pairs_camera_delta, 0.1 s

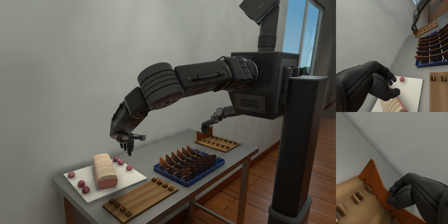R 270 155 1643, -10 96 28, -83 -24 51, 0, tips 13 34 104, 17 47 106, 4 45 105, -11 43 103, -23 43 91. L -160 166 946, -2 88 47, 3 47 -88, 16, tips 13 -25 105, 18 -54 105, 4 -54 105, -11 -54 102, -24 -55 92. Base. Camera 572, 2 -97 -23

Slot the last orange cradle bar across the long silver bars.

R: position x=+0 y=-28 z=-7 rotation rx=+0.0 ry=+0.0 rz=+0.1 thumb thumb_x=+0 thumb_y=+9 thumb_z=-3 index index_x=+0 index_y=-5 index_z=-2 middle middle_x=+0 middle_y=-2 middle_z=-1 ring ring_x=+0 ring_y=-2 ring_z=-1 little little_x=+0 little_y=+0 little_z=+0 | L: position x=+0 y=+0 z=+0 rotation rx=+0.1 ry=+0.0 rz=+0.0 grip=-1 thumb thumb_x=+0 thumb_y=+1 thumb_z=+0 index index_x=+0 index_y=+0 index_z=+0 middle middle_x=+0 middle_y=+0 middle_z=+0 ring ring_x=+0 ring_y=+0 ring_z=+0 little little_x=+0 little_y=+0 little_z=+0 | base forward=+0 left=+0 turn_left=+0.0
